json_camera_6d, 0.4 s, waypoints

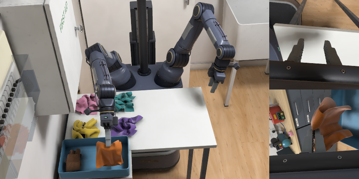R -111 230 1435, 6 98 -18, 4 18 98, 3. L 400 -11 1763, -16 75 65, 4 66 -75, 42. Base. Camera 2169, -5 -75 -66
{"right": {"position": [-0.111, 0.230, 1.435], "rotation": [-0.998, 0.063, 0.028, 0.039, 0.177, 0.984], "gripper": 0.003}, "left": {"position": [0.400, -0.011, 1.763], "rotation": [0.987, 0.094, 0.130, 0.037, 0.657, -0.753], "gripper": 0.042}, "base": [0.000, 0.000, 0.000]}

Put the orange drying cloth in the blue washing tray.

{"right": {"position": [-0.116, 0.264, 1.445], "rotation": [-0.998, 0.056, 0.010, 0.022, 0.219, 0.975], "gripper": 0.000}, "left": {"position": [0.400, -0.011, 1.763], "rotation": [0.987, 0.095, 0.131, 0.037, 0.658, -0.753], "gripper": 0.042}, "base": [0.000, 0.000, 0.000]}
